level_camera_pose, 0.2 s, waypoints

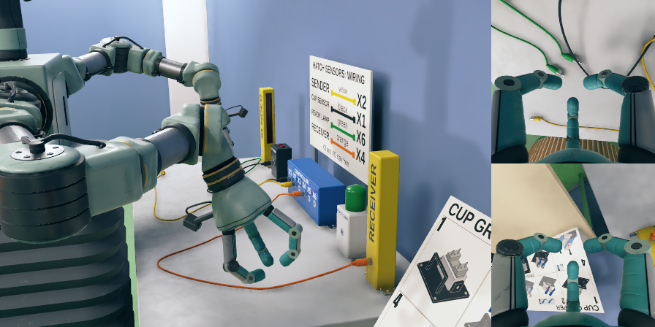R 28 391 785, 42 90 -11, 71 -25 66, 34, tips 0 -25 133, 21 12 133, -21 12 132. L -92 437 1662, 12 98 15, 61 4 -79, 33, tips 0 24 133, 22 -13 132, -21 -13 133. Base. Camera 530, -1 27 96, 100 3 0
R507598446542590489571475566034t500500500i500500500m500500500 L477609665512598515561504421033t500500500i500500500m500500500 B500500500

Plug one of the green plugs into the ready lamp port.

L482616672498600506569505428033
